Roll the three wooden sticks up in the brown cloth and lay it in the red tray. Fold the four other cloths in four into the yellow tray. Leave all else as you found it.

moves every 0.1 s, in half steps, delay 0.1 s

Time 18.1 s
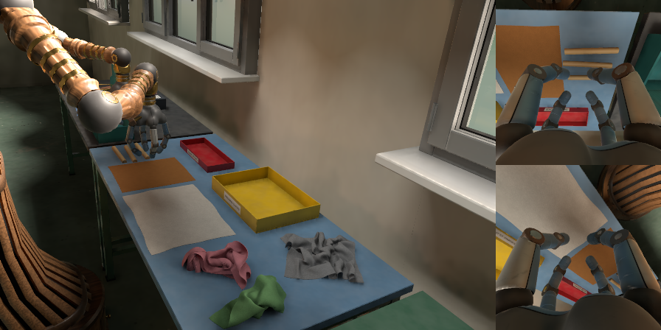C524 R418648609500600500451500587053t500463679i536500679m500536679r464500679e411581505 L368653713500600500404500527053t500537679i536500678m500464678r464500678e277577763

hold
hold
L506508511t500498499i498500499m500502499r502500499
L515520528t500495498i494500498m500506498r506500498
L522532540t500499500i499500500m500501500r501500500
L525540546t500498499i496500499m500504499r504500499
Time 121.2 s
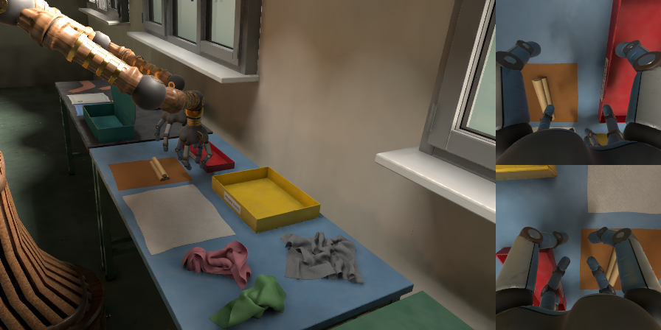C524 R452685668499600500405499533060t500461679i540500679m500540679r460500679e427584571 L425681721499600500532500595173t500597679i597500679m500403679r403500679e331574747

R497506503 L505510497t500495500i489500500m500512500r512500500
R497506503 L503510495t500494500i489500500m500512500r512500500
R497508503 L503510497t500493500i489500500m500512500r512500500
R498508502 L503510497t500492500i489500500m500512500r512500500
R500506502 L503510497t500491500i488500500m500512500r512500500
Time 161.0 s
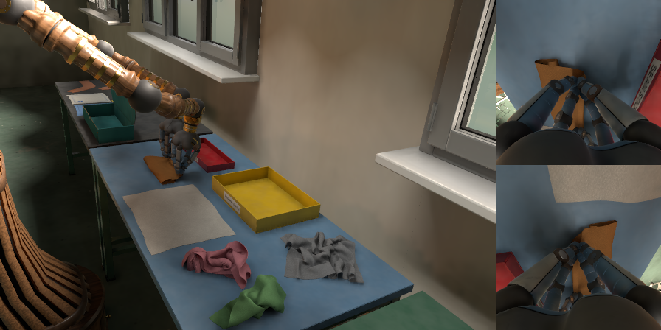C524 R438693667478597489407483533000t500491683i509502683m496510682r484502679e421589581 L417693711478597489530517594000t500508682i511498682m497492683r484497678e337582736

hold
hold
hold
hold
hold
hold
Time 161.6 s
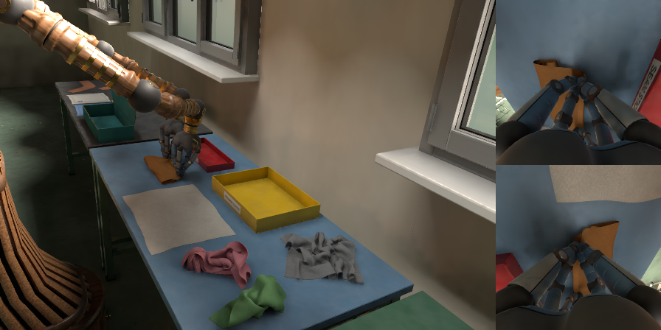C524 R438693668478597489407483533000t500491683i509502683m496510682r484502679e420589582 L417694711478597489530517594000t500508682i511498682m497492683r484497678e338582735

hold
hold
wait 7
R498496498t500509494i486498492m504489492r508498495 L498496500t500490495i487502492m503513493r508503496
R500494498t500492498i505498497m504507497r494498498 L500494502t500508499i510502500m503494498r494503499
R502492498t500475498i524498497m504525498r480498500 L500492502t500525498i522502498m503476498r481503500
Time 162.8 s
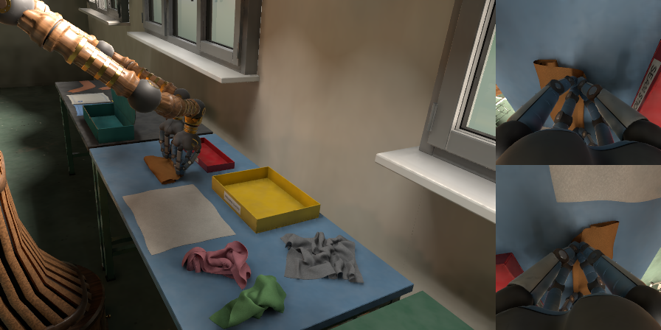C524 R438693668478597489407483533000t500491683i509502683m496510681r484502679e420589582 L417693711478597489530517594000t500508683i511498682m497492683r484497678e337582735

R503490497t500471498i528498498m503530500r477499501 L500490502t500529497i525501499m502471498r477502500
R500490498t500480499i525499500m501524501 L500490502t500523498i521500498m500474500r481500501
R500492498t500490498i514500499m500512500r491500501 L500490502t500512498m500484499r491500501
R500494498 Lt500504499m500493499
R500496498 L498494500
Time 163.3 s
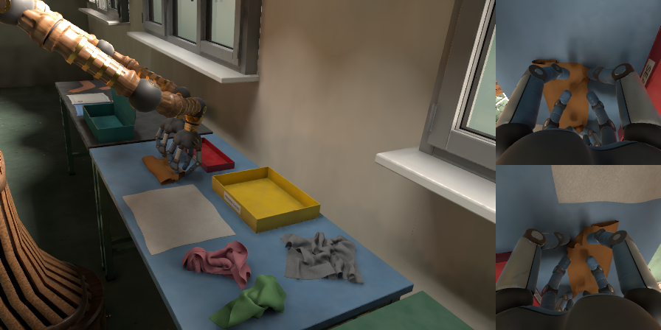C524 R439691667478597489407483533056t500462680i537500680m500538679r461500679e421589581 L417691712478597489530517594055t500538679i537500679m500463680r461500678e337582736

L498496500
hold
hold
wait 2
R502478492503500497500 L498478500501508496500
R503460484504500493500e517486469 L498458498500514492500
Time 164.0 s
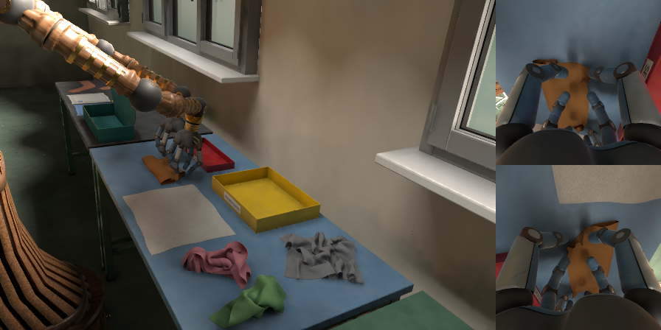C524 R439691667478597489407483533059t500460679i539500679m500539679r461500679e421589582 L417691712478597489530517594059t500540679i539500679m500460679r460500679e337581736

R505450475504498491500 L497454495500520490500
R508450465504498489500 L496462489500526490500
R510458453504498491500 L496474481500528490500
R508470442503498495500 L492484470500528492500
R508476432503498497500 L489492455500528492500e503494503
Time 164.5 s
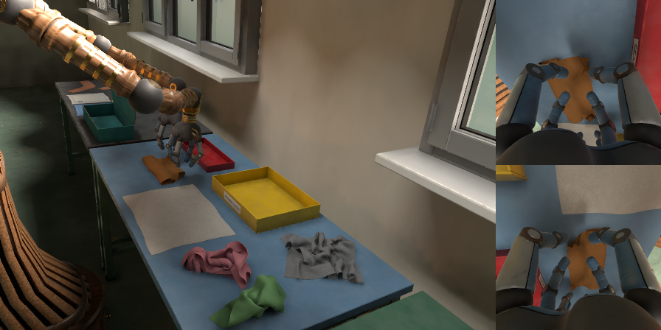C524 R442679659488599493406490531059t500460679i539500679m500540679r461500679e425586565 L417681710486599494551513585059t500540679i539500679m500460679r460500679e332578744

R510478424503498495500e502494425 L487494446500528492500
R507480420503498495500e496492421 L486494442499528494500
R505482417503498495500e490494420 L484494441502528492500
R505482417503498495500e488492422 L483494443502526492500
R505482419501498494500 L484496450499526494500
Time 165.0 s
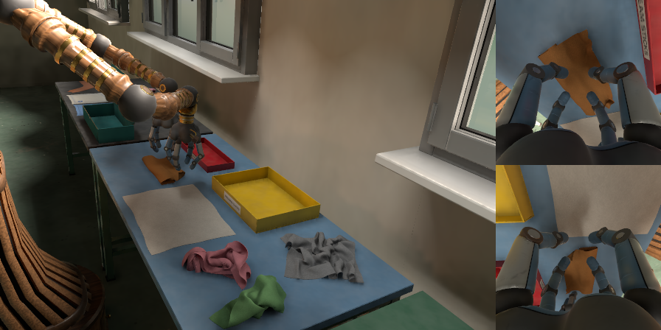C524 R445673639494600497405495529059t500460679i540500679m500540679r461500679e424585541 L415680696492600498573507568059t500540679i539500679m500460679r460500679e332576744

R504482423501500496500 L486498458499524494500
R503484427500500498500 L489502467501520494500
R503482427500500498500 L489504473501516496500
R501482429500500498500 L490506478500512498500
R500484434500500498500 L490506481500510498500
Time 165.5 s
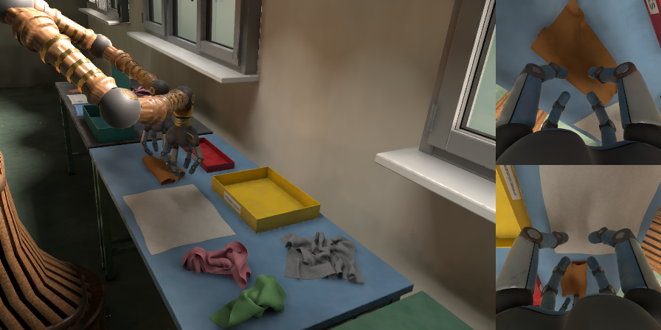C524 R447669617498600500404498528059t500460679i540500679m500540679r461500679e418582518 L412680685498600500586502551059t500540679i539500679m500460679r460500679e333577744

R498488444500500498500 L491506484501510496500
R497490458 L494504491498508498500
R496492472 L495504497498504500500
R497496485
L498500500
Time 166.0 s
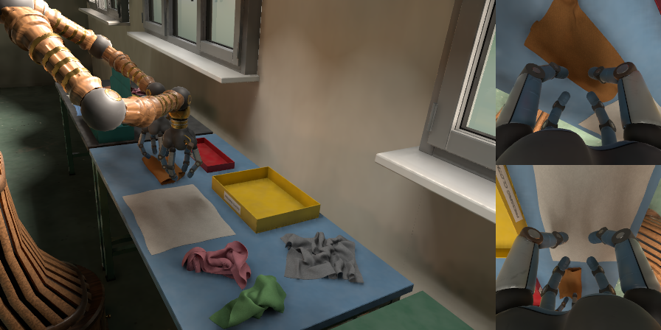C524 R447666603500600501404500529059t500460679i540500679m500540679r461500679e412579505 L410682681499600500590501544059t500540679i539500679m500460679r460500679e333578743

R498498502
hold
hold
hold
L496498501
R497498503 L495498503
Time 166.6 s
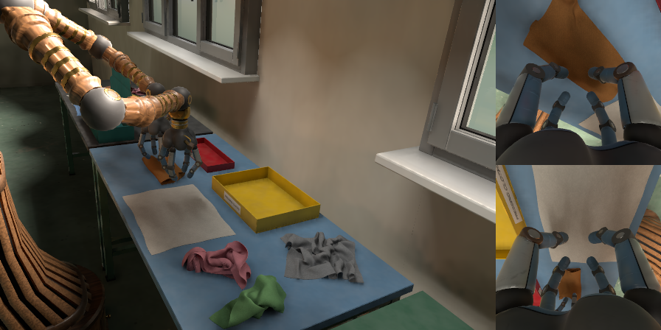C524 R447666602500600500404499529059t500460679i540500679m500540679r461500679e412579505 L411682681499600500590501544059t500540679i539500679m500460679r460500679e334578743

hold
hold
R496498499500500498500
hold
Lt500504502i506500502m500496501r494500502
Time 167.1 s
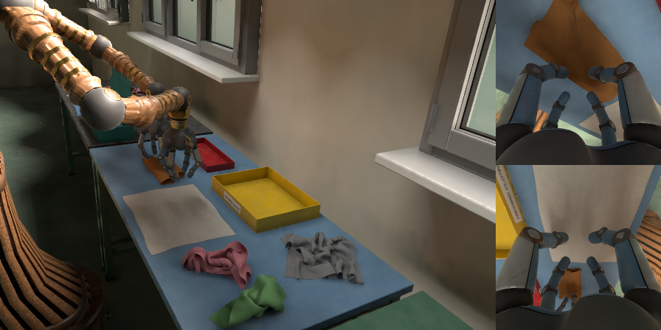C524 R447666603500600500404500529059t500460679i540500679m500540679r461500679e412579505 L410682681499600500590501544059t500540679i539500679m500460679r460500679e333578743

Lt500520506i521500505m500480505r478500505
R498498502 Lt500541506i571500499m500455505r429500499
Lt500557499i583500488m500446500r417500488
Lt500548494i569500481m500450494r431500480
Li535500483
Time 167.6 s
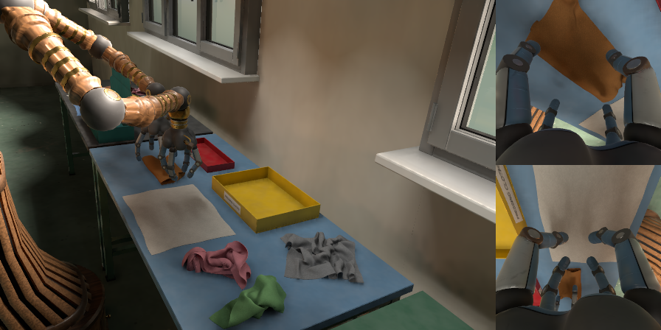C524 R447666603500600500404500529059t500460679i540500679m500540679r461500679e412579505 L410682681499600500590501544159t500591684i613500678m500412684r386500678e333578743

Li516500490r483500489
Lt500504499i514500489r488500491
Lr491500493
Lt500501500r493500495
Lt500491500m500506500
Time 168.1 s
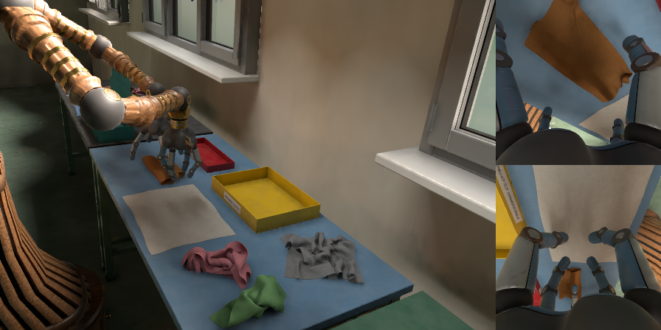C524 R447666603500600500404500529059t500460679i540500679m500540679r461500679e412579505 L410682681499600500590501544195t500611679i644500659m500390679r357500660e333578743

Lt500487500m500512500
L498498500t500489500m500512500
L498498500500500498500t500492500m500511500
L498498498t500494500m500511500
L497498497500498500500t500495500m500512500
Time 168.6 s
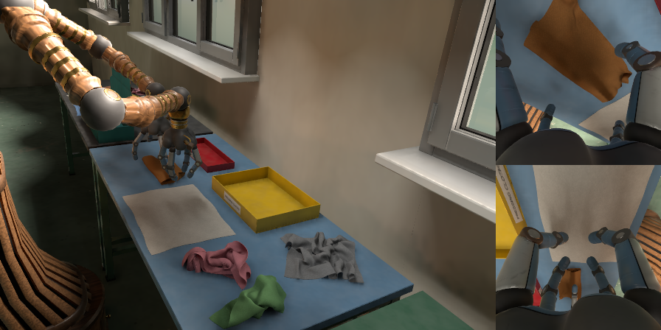C524 R447666603500600500404500529059t500460679i540500679m500540679r461500679e412579505 L410682681500600500590500544169t500595679i645500658m500406679r354500658e333578743

Lt500494500m500512500
L498498500t500493500m500512500
L498498500500498498500t500492500m500512500
Lt500492500m500512500
L497498497t500492500m500512500
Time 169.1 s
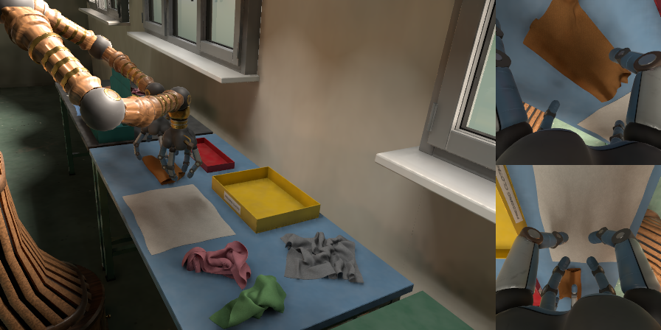C524 R447666603500600500404500529059t500460679i540500679m500540679r461500679e412579505 L411682680500600500589500546140t500584679i645500658m500425679r354500658e333578743

Lt500492500m500512500
Lt500492500m500512500
L498498500500498500500t500492500m500512500
Lt500491500m500512500
Lt500489500m500505500
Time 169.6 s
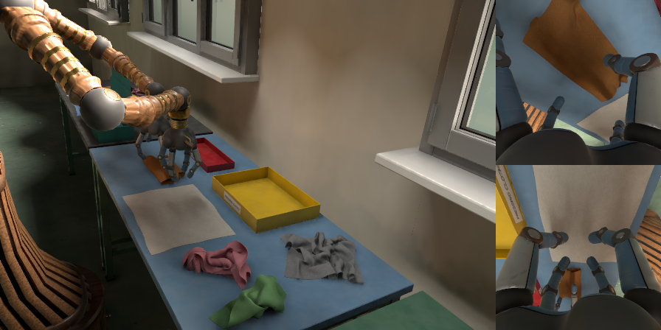C524 R447666603500600500404500529059t500460679i540500679m500540679r461500679e412579505 L411682680500600500589500546109t500571679i645500658m500443679r354500658e333578742

Lt500488500m500505500
Lt500488500m500503500
Lt500488500m500503500
Lt500497499i499500501m500507499r501500501
Lt500498500i501500500m500501500r500500499
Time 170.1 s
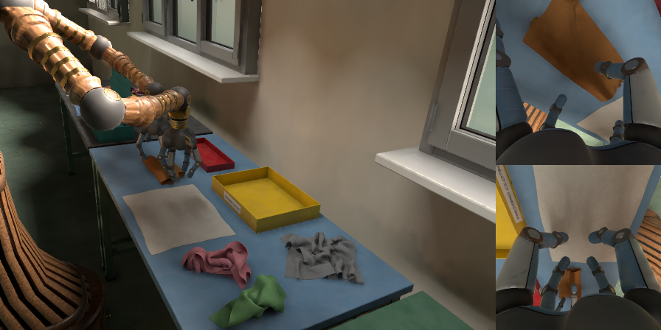C524 R447666603500600500404500529059t500460679i540500679m500540679r461500679e412579505 L411682680500600500589500546083t500553679i645500658m500450679r354500658e333578742

R498502502 L496502499t500497500r500500499
R498514502e507514506 L498516500r499500499e507516497
R496532501e507532506 L498532500e507534497
R498544502e503544505 L498544502e503544497
R498546500e503544507 L498546502i502500498e503544495
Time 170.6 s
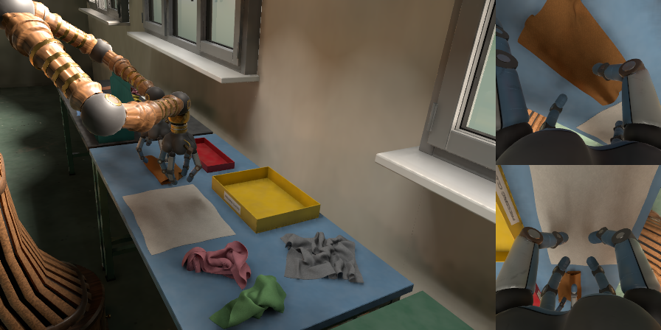C524 R447671603500600500404500529059t500460679i540500679m500540679r461500679e412583505 L411687679500600500589500546079t500550679i644500659m500451679r353500657e334582742

R498544500e503542507 L496546501e503544495
R498534502e503540505 L496536499e502540498
R496518501e505530503 L498518500i503500497e504528501
hold
L498498502
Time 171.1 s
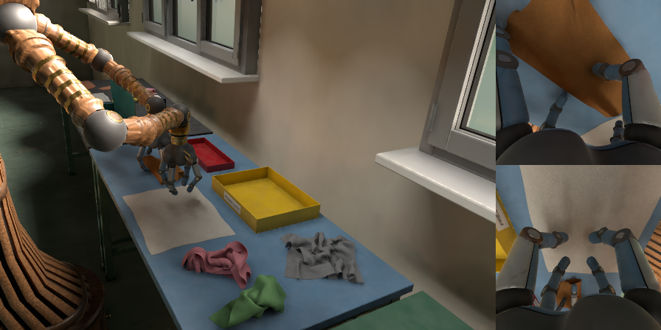C524 R447681603500600500404500529059t500460679i540500679m500540679r461500679e412593505 L411697679500600500589500546079t500550679i644500660m500451679r354500657e334593742

R498498500
hold
hold
L498502502
L498504502
L496504499
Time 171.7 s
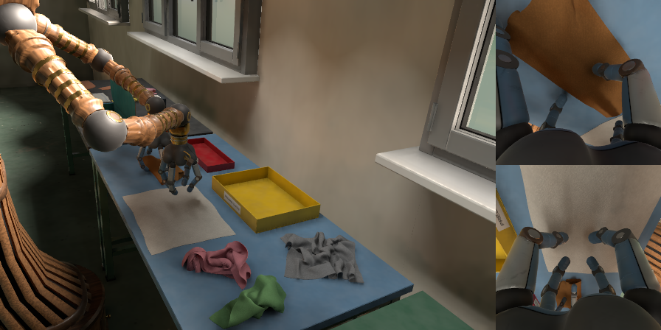C524 R447681603500600500404500529059t500460679i540500679m500540679r461500679e413593505 L411697680500600500589500546079t500550679i644500660m500451679r354500657e334593742

L496504499
L498504502
L498504502
hold
hold
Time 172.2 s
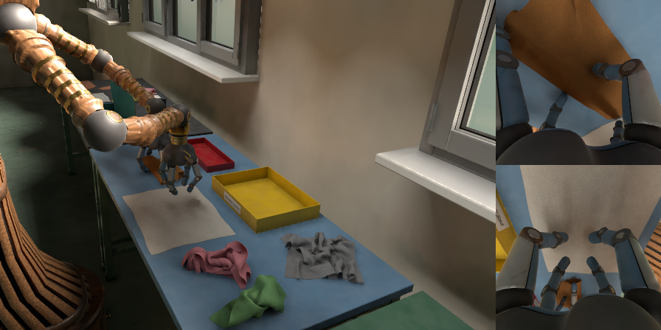C524 R447681603500600500404500529059t500460679i540500679m500540679r461500679e413593505 L410698680500600500589500546079t500550679i644500660m500451679r354500657e334593742

hold
Lt500494500i502500498m500506500
Lt500488500m500511500
Lt500487500m500512500
Lt500487500m500512500
Lt500487500m500513500
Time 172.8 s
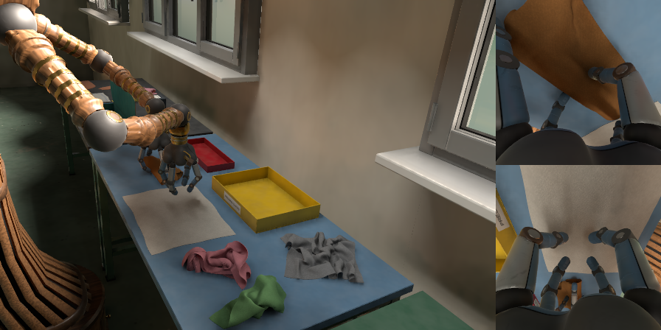C524 R447681603500600500404500529059t500460679i540500679m500540679r461500679e413593505 L410698680500600500589500546056t500538679i643500661m500461679r354500657e334594742

Lt500491500m500513500
Lt500493499m500507499
Lt500497498
Lt500491496i502500498m500510495r503500502
Lt500488495i498500501m500516493r507500506
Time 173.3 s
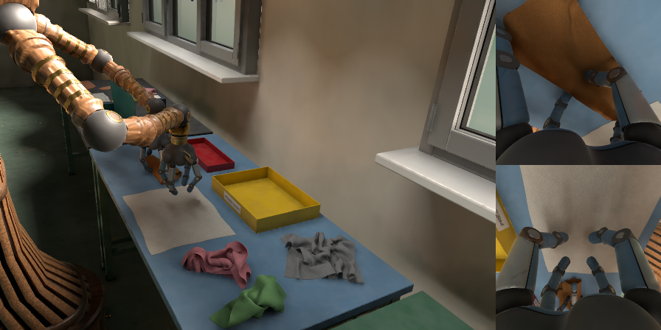C524 R447681603500600500404500529059t500460679i540500679m500540679r461500679e413593505 L410698680500600500589500546041t500530680i643500661m500468680r354500657e334593742

Lt500486494i494500505m500520491r508500506
Li493500506r508500506
Li494500504r508500506
Li495500503r508500505
Li495500503r508500505
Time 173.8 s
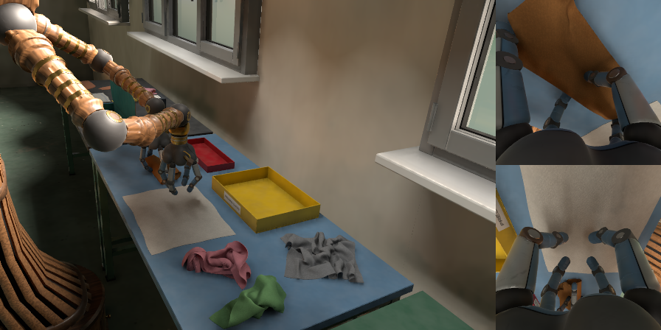C524 R447681603500600500404500529059t500460679i540500679m500540679r461500679e413593505 L410698680500600500589500546040t500528680i632500669m500469680r365500666e334593742

Li493500504r508500505
Li492500505r508500505
Li493500504r508500504
Li495500503r508500504
Lr507500504
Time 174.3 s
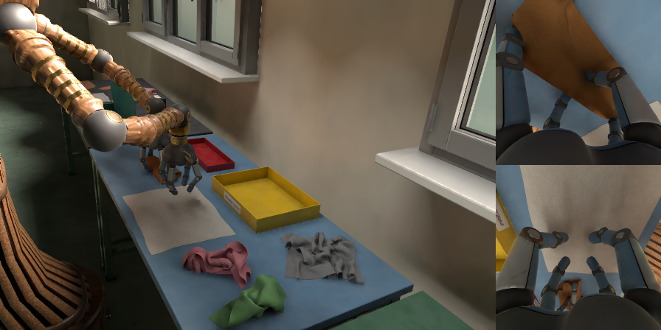C524 R447681603500600500404500529059t500460679i540500679m500540679r461500679e413593505 L410698680500600500589500546040t500528680i623500674m500469680r378500673e334593742

Li498500501
Lr504500502
hold
Li499500500
hold
Li498500501
Li497500501
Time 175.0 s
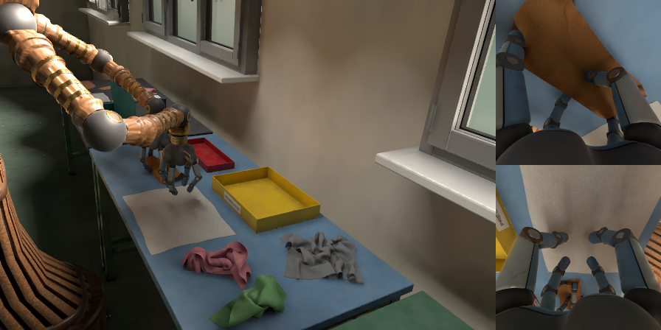C524 R447681603500600500404500529059t500460679i540500679m500540679r461500679e413593505 L410698680500600500589500546040t500528680i618500676m500469680r384500677e334593742

hold
hold
Li498500500
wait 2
L498500502
L498496502
L500490502
L501488504t500491496i501500500m500515494r499500500
L501488504t500497499i506500498m500506498r495500498
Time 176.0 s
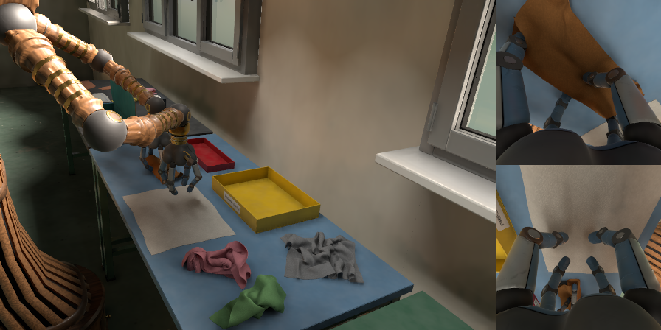C524 R447681603500600500404500529059t500460679i540500679m500540679r461500679e413593505 L411696680500600500589500546029t500523678i615500677m500474678r385500677e334593742

L499486504i510500496r491500495
L501484504t500499500i510500495m500501500r490500495
L501482504t500497499i505500497m500503499r494500497
L500482502i500501500m500504498r499500500
L500486502t500497499i495500503r505500503
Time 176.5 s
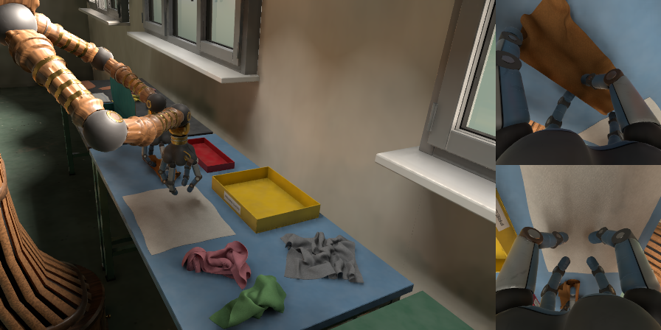C524 R447681603500600500404500529059t500460679i540500679m500540679r461500679e413593505 L412693681500600500589500546019t500520676i626500672m500481675r374500672e334591744

L500490502t500499500i494500503m500500501r506500503
L498494502t500502501i497500502m500497502r503500502
L498496502t500503502i502500499m500496503r498500499
Li507500496m500496502r493500496
Lt500505502i523500484m500494503r479500486
